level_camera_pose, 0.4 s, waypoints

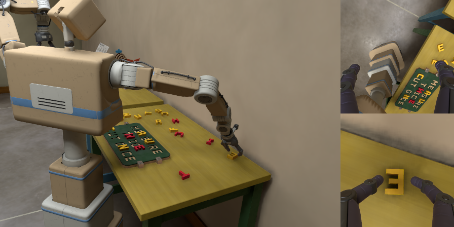R 369 682 1268, 39 83 40, 71 0 -71, 46, tips 0 -32 146, 0 31 147. L -680 298 1541, 0 100 0, 58 0 82, 126, tips 0 75 146, 0 -74 147. Base. Camera 701, 2 36 93, 100 -5 0
R592671567539583540571500429046t500500500i500500500 L330575635500600500558500582126t500500500i500500500 B500500500

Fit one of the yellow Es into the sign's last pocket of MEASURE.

R592670567539583539570500429046t500501500i500501500 B500499501
